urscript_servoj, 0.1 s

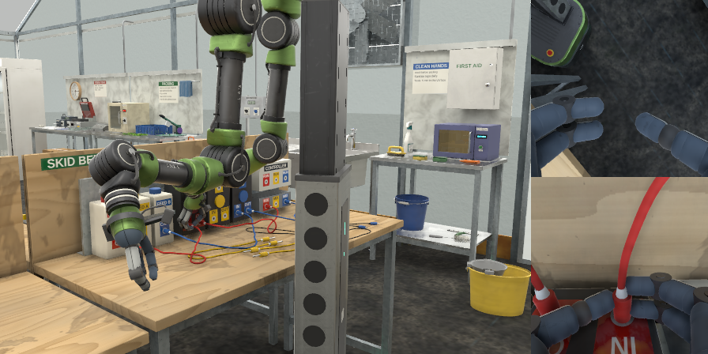R joints 1 -2 78 -43 -83 -58, 451 -313 44, 21 -10 -97, 34 94 -2, 7, tips 0 -12 127, 12 11 130, -12 14 130. L joints 75 -1 105 -35 -80 -146, 95 622 203, -23 -11 -97, -42 91 0, 27, tips 0 23 130, 12 -22 131, -12 -21 131. Torso joints 830. Base. Camera -368 1404 546, 29 -95 -16, -96 -29 0
servoj([0.0181, -0.0312, 1.3677, -0.7502, -1.4485, -1.0195]) # right
rq_move(240) # right
set_thumb([0.000, -0.012, 0.127]) # right
set_index([0.012, 0.011, 0.130]) # right
set_middle([-0.012, 0.014, 0.130]) # right
servoj([1.3035, -0.0165, 1.8245, -0.6129, -1.3913, -2.5556]) # left
rq_move(200) # left
set_thumb([0.000, 0.023, 0.130]) # left
set_index([0.012, -0.022, 0.131]) # left
set_middle([-0.012, -0.021, 0.131]) # left
set_torso([0.830])
set_base([0.000, 0.000, 0.0000])

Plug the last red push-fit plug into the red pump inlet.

servoj([0.0297, 0.0000, 1.3410, -0.7514, -1.4386, -1.0244]) # right
rq_move(255) # right
set_thumb([0.000, 0.002, 0.119]) # right
set_index([0.012, 0.001, 0.124]) # right
set_middle([-0.012, 0.002, 0.124]) # right
servoj([1.2989, -0.0181, 1.8269, -0.6162, -1.3939, -2.5524]) # left
set_index([0.012, -0.022, 0.130]) # left
set_base([0.000, 0.000, -0.0001])
